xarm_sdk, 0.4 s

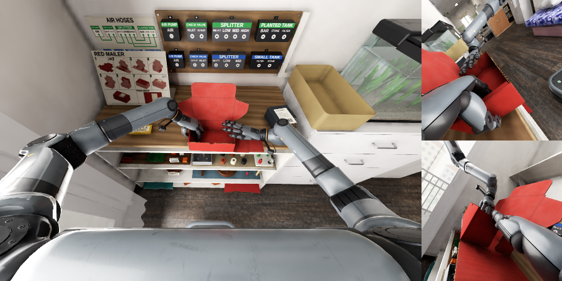R 553 -128 809, 9 61 -79, 36 72 59, 27, tips 58 103 74, 33 141 99, 6 153 101, -22 145 96. L 561 92 830, 0 -3 -100, 1 100 -3, 30, tips 17 -25 123, 26 -69 124, 6 -72 124, -14 -68 121. Base. Head 0 55. Camera 120 0 1423, 57 0 -82, 0 -100 0
right.set_servo_cartesian([553.0, -127.6, 808.8, 143.1, -8.9, 160.2])
right.set_gripper_position(241)
right.move_thumb(57.6, 103.1, 74.1)
right.move_index(33.0, 140.7, 99.3)
right.move_middle(5.6, 153.0, 101.2)
right.move_ring(-22.0, 145.1, 96.1)
left.set_servo_cartesian([561.4, 92.1, 829.8, -178.1, -0.1, 179.1])
left.set_gripper_position(264)
left.move_thumb(16.9, -24.6, 123.2)
left.move_index(25.6, -69.4, 124.3)
left.move_middle(5.6, -72.4, 124.1)
left.move_ring(-14.5, -68.4, 121.2)
base.move(0.0, 0.0, 0.0)
head.move(-0.1, 55.0)

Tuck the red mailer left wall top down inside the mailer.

right.set_servo_cartesian([550.7, -127.6, 798.2, 143.8, -9.0, 160.3])
right.set_gripper_position(259)
right.move_thumb(62.3, 101.1, 74.2)
right.move_index(33.2, 142.6, 96.2)
right.move_middle(5.6, 153.1, 101.0)
right.move_ring(-21.1, 141.1, 100.6)
left.set_servo_cartesian([563.5, 95.6, 827.7, -177.9, -0.2, 179.2])
left.set_gripper_position(45)
left.move_thumb(18.2, -41.4, 119.1)
left.move_index(24.5, -59.4, 122.2)
left.move_middle(5.6, -67.8, 123.1)
left.move_ring(-14.5, -65.4, 120.2)
